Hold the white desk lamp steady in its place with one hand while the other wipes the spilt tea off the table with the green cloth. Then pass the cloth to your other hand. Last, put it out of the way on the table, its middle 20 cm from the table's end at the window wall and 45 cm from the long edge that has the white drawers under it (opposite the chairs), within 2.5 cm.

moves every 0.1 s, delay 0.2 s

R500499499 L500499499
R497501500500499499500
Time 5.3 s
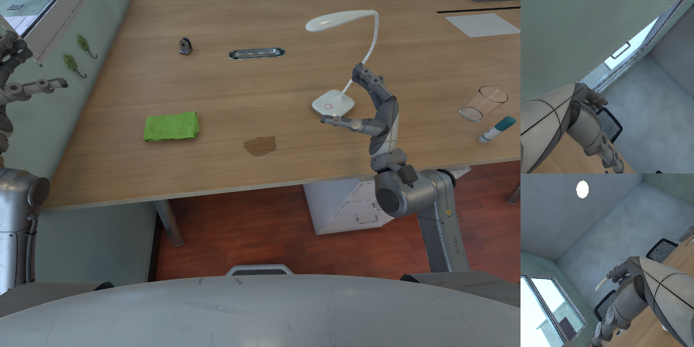C559 R543573341420485557558461571104t509490633i525612635m507613635r489613631e603633228 L397556344565492575575524438103t509510633i525388635m507387635r489387631e383626225

R492503502500498499500e499501506
R483507505499495497500e498502513
R472511508498493495500
R462515512497491493500
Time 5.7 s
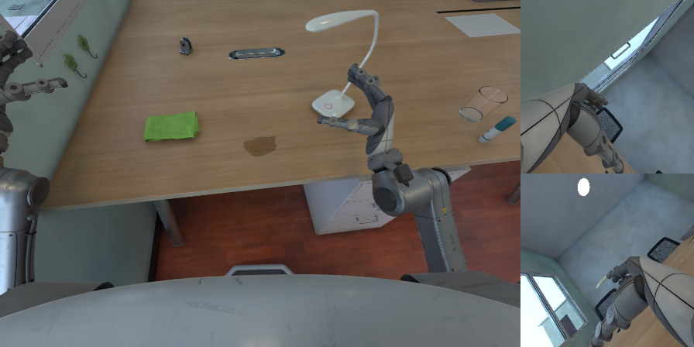C559 R539574342417488555555460574104t509490633i525612635m507613635r489613631e603634230 L397556344565492575575524438103t509510633i525388635m507387635r489387631e383626225

R455517514497489492500
R452518516497488491500
R451518517497488490500
R451517518496489490500
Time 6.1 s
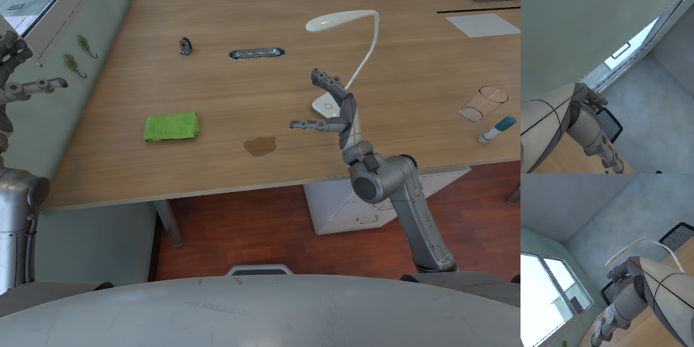C559 R520582348409499542538458582104t509490633i525612635m507613635r489613631e604633246 L397556344565492575575524438103t509510633i525388635m507387635r489387631e383626225

R451516518496489489500
R450515518496490489500
R451515518495491489500
R450515518495492489500
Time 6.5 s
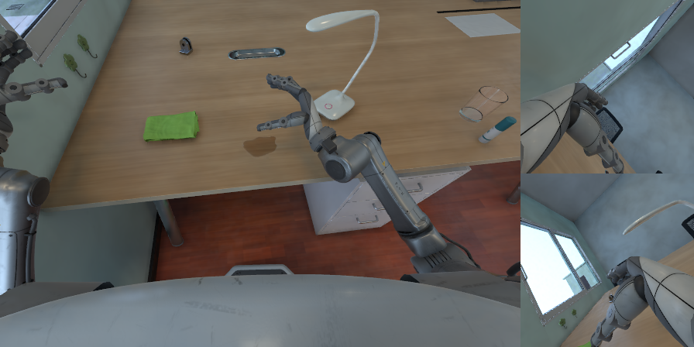C559 R501589355405513528521458589104t509490633i525612635m507613635r489613631e603630262 L397556344565492575575524438103t509510633i525388635m507387635r489387631e383626225

R449515518495492488500
R449515517495493488500
R449515516495494489500
R449515515495495490500
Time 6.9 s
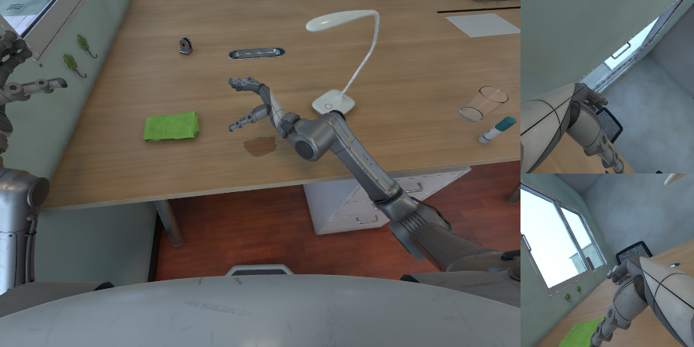C559 R480597362406530515503463593104t509490633i525612635m507613635r489613631e594626283 L397556344565492575575524438103t509510633i525388635m507387635r489387631e383626225

R449515515495496489500
R448515514494497489500e453488529
R448516512494498490500e452485527
R451515510495498491500e458481526
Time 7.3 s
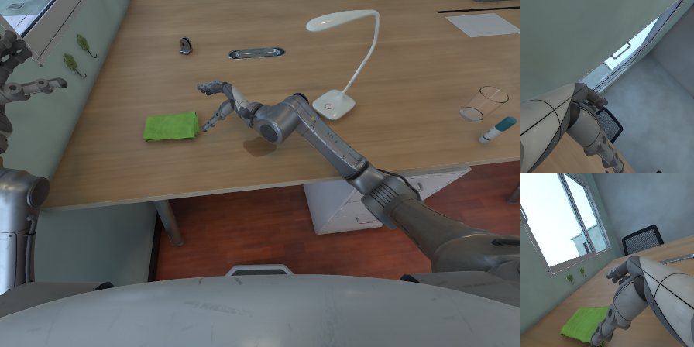C559 R455606369411546503489473596104t509490633i525612635m507613635r489613631e574618303 L397556344565492575575524438103t509510633i525388635m507387635r489387631e383626225

R457513509496499492500
R468510507496500494500
R479506504497500496500
R489503502
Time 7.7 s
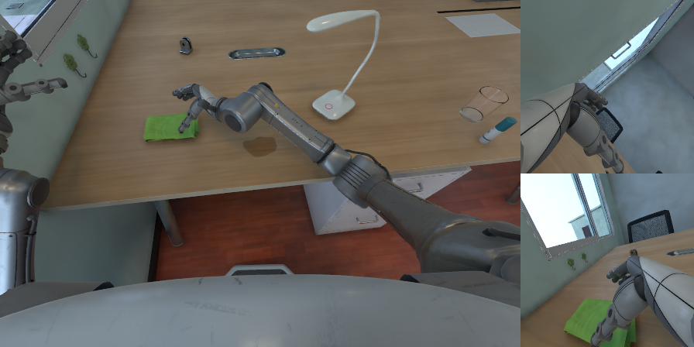C559 R438612373417555498484480597104t509490633i525612635m507613635r489613631e562613311 L398556344565492575575524438103t509510633i525388635m507387635r489387631e383626225

hold
hold
hold
hold
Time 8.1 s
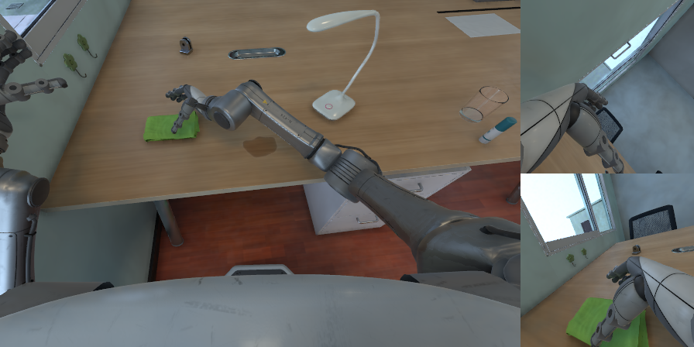C559 R434614374418557497484482597104t509490633i525612635m507613635r489613631e555610313 L398556344565492575575524438103t509510633i525388635m507387635r489387631e383626225

hold
R501498499
hold
R502498499
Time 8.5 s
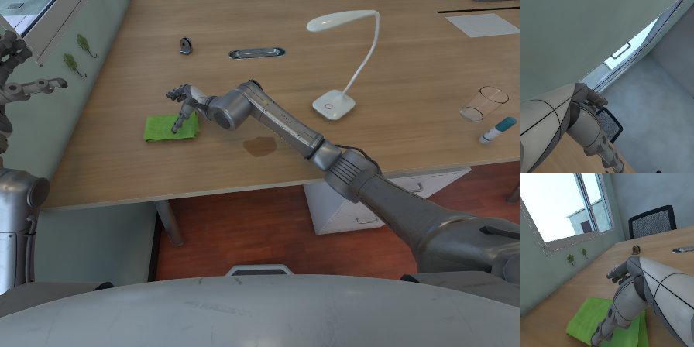C559 R434614374418557497484482597104t509490633i525612635m507613635r489613631e555610313 L398556344565492575575524438103t509510633i525388635m507387635r489387631e383626225

hold
hold
R500501498t500502501i500498501m500498500r500498500
R499505498500499500500t501505501i500495501m500495500r500495500
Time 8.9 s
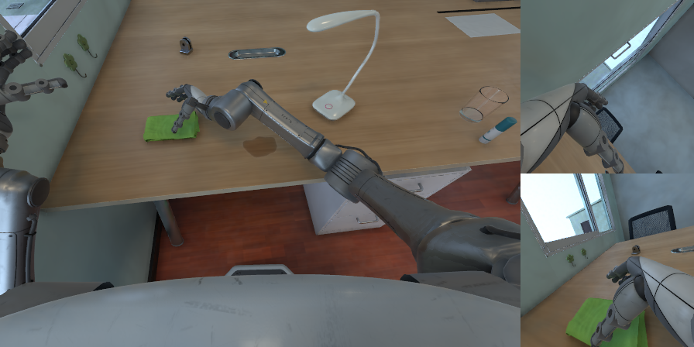C559 R434613374418557497484482597104t509490633i525612635m507613635r489613631e556610313 L398556344565492575575524438103t509510633i525388635m507387635r489387631e383626225

R498511499500498500500t501505500i500496500m500495500r500495500
R498515499501497500500t501505500m500495500r500495500
R498518498501497499500t501504500m500495500r500495500
R498518498501497499500t501505500m500495500r500495500
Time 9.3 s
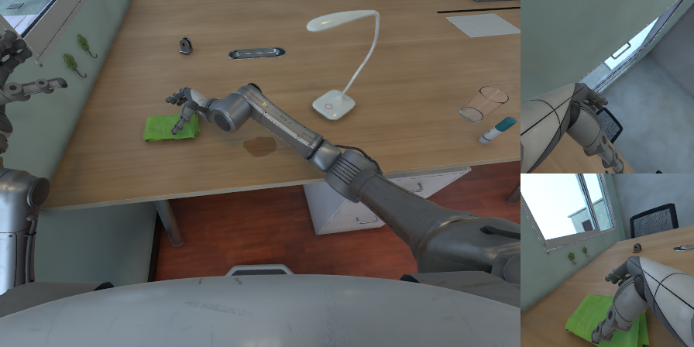C559 R433618374418557495481482597093t510496634i524604637m506607635r489608631e556610313 L398556344565492575575524438103t509510633i525388635m507387635r489387631e383626225

R498514498501497500500t501505500i500509498m500495500r500495500
R499509498501498500500t501505500m500495500r500495500
R500504498502498500500t501505500m500495500r500495500
R500502498503498500500t501505500m500495500r500495500
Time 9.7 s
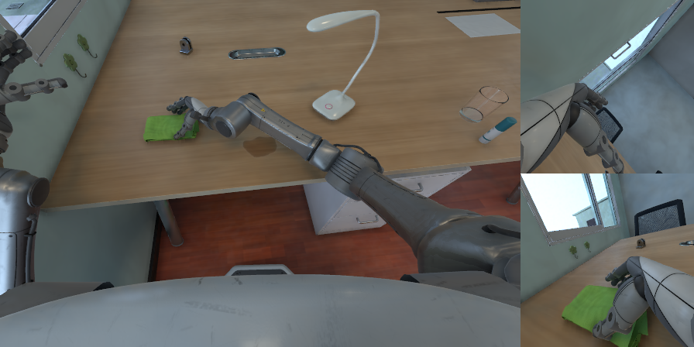C559 R432625373419558492477481596086t511503634i524608636m506601635r489601631e556609314 L398556344565492575575524438103t509510633i525388635m507387635r489387631e383626225

R500502499503498500500t501505500m500495500r500495500
R501501499503498501500t501505500m500495500r500495500
R501501498503498501500t501504500m500495500r500495500
R501501498504498500500t501504500m500495500r500495500
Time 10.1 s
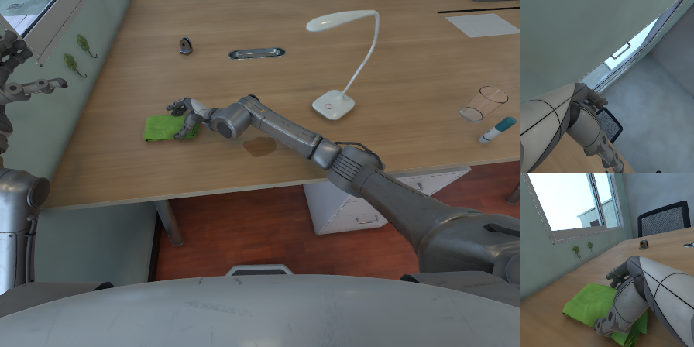C559 R432625373419558492475477594077t512510634i524610636m506595635r489595631e557607316 L398556344565492575575524438103t509510633i525388635m507387635r489387631e383626225

R501501498504498500500t501504500m500495500r500495500
R501501498504497500500m500495500r500495500
R501501498505497501500t500503500m500495500r500495500
R501501498505497501500t500502501m500495500r500495500e503492506
